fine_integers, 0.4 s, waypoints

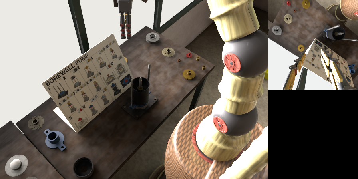R 582 -224 343, -1 0 -100, -49 87 1, 57. Base. Camera 82 470 1060, 33 -49 -81, -84 -55 -1
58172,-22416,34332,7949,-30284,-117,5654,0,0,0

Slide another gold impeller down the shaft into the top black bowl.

64359,-27235,33962,6078,-30781,36,3521,4,-4,-2
